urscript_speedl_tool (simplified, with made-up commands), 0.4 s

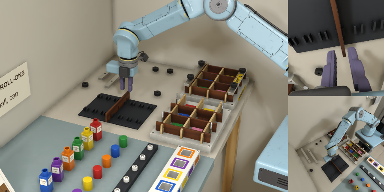R -48 790 1507, 0 100 0, -92 1 40, 18. Camera 855, 0 48 88, 100 -1 0

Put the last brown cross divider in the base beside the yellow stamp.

speedl(in_tool([0.007, 0.003, 0.005, 0.00, 0.00, -0.01]), a=5)
rq_move(191)
